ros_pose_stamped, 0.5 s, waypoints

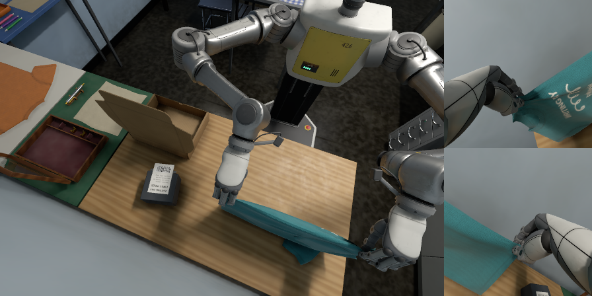R 780 -198 244, 30 -2 -95, 95 -5 30, 0, tips 19 50 131, 25 63 135, 6 60 134, -11 56 131. L 796 174 243, 31 -2 -95, -95 4 -31, 0, tips 18 -49 132, 25 -63 136, 7 -60 135, -11 -54 131. Base. Camera 902 -184 812, -41 -13 -90, -33 95 1
right_pose: {position: {x: 0.7798, y: -0.1975, z: 0.2439}, orientation: {x: 0.718, y: 0.679, z: 0.105, w: 0.111}}
right_gripper: {position: 0.0000}
right_thumb: {thumb_x: 0.0187, thumb_y: 0.0499, thumb_z: 0.1314}
right_index: {index_x: 0.0245, index_y: 0.0627, index_z: 0.1355}
right_middle: {middle_x: 0.0061, middle_y: 0.0604, middle_z: 0.1343}
right_ring: {ring_x: -0.0112, ring_y: 0.0562, ring_z: 0.1314}
left_pose: {position: {x: 0.7962, y: 0.1742, z: 0.2425}, orientation: {x: -0.682, y: 0.714, z: -0.114, w: 0.105}}
left_gripper: {position: 0.0000}
left_thumb: {thumb_x: 0.0184, thumb_y: -0.0488, thumb_z: 0.1321}
left_index: {index_x: 0.0248, index_y: -0.0628, index_z: 0.1359}
left_middle: {middle_x: 0.0073, middle_y: -0.0604, middle_z: 0.1351}
left_ring: {ring_x: -0.0113, ring_y: -0.0544, ring_z: 0.1315}
base: {forward: 0.0000, left: 0.0000, turn_left: 0.000}

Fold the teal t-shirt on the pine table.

right_pose: {position: {x: 0.7449, y: -0.1956, z: 0.2087}, orientation: {x: 0.717, y: 0.678, z: 0.112, w: 0.115}}
right_thumb: {thumb_x: 0.0236, thumb_y: 0.0843, thumb_z: 0.1090}
right_index: {index_x: 0.0207, index_y: 0.0357, index_z: 0.1224}
right_middle: {middle_x: 0.0061, middle_y: 0.0489, middle_z: 0.1286}
left_pose: {position: {x: 0.7619, y: 0.1759, z: 0.2068}, orientation: {x: -0.681, y: 0.713, z: -0.120, w: 0.114}}
left_thumb: {thumb_x: 0.0234, thumb_y: -0.0867, thumb_z: 0.1081}
left_index: {index_x: 0.0205, index_y: -0.0350, index_z: 0.1226}
left_middle: {middle_x: 0.0059, middle_y: -0.0474, middle_z: 0.1284}
left_ring: {ring_x: -0.0113, ring_y: -0.0548, ring_z: 0.1315}
base: {forward: -0.0001, left: 0.0000, turn_left: 0.000}
